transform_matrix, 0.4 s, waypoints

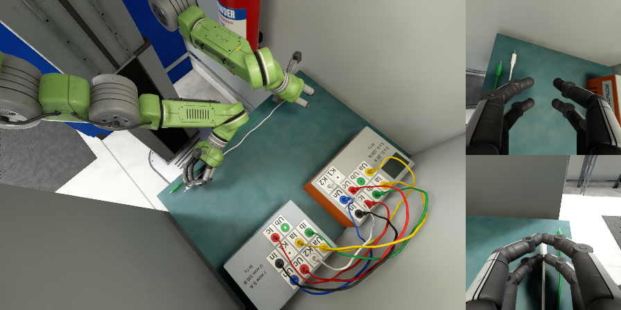R 321 -113 41, 1 -88 -48, -100 -1 0, 0, tips 18 -6 145, 18 4 144, -18 8 146, -18 -8 146. L 423 314 118, 30 52 -80, 94 -3 33, 27, tips 18 22 147, 18 -22 147, -18 -22 147, -18 22 147. Base. Camera 542 -99 746, -24 19 -95, 76 65 -6
right matrix: 0.006 -1.000 0.008 0.321 -0.475 -0.010 -0.880 -0.113 0.880 0.001 -0.475 0.041; gripper: 0.000; thumb: 0.018 -0.006 0.145; index: 0.018 0.004 0.144; middle: -0.018 0.008 0.146; ring: -0.018 -0.008 0.146
left matrix: -0.150 0.943 0.298 0.423 0.851 -0.031 0.525 0.314 0.504 0.333 -0.797 0.118; gripper: 0.027; thumb: 0.018 0.022 0.147; index: 0.018 -0.022 0.147; middle: -0.018 -0.022 0.147; ring: -0.018 0.022 0.147
base: 0.000 0.000 0.000

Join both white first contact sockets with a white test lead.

right matrix: -0.053 -0.998 0.031 0.321 -0.513 0.000 -0.858 -0.113 0.857 -0.061 -0.512 0.051; thumb: 0.018 0.022 0.126; index: 0.018 -0.032 0.116; middle: -0.018 -0.033 0.115; ring: -0.018 0.033 0.114
left matrix: -0.150 0.943 0.298 0.423 0.851 -0.031 0.525 0.314 0.504 0.333 -0.797 0.117; thumb: 0.018 0.020 0.147; index: 0.018 -0.020 0.147; middle: -0.018 -0.020 0.147; ring: -0.018 0.020 0.146
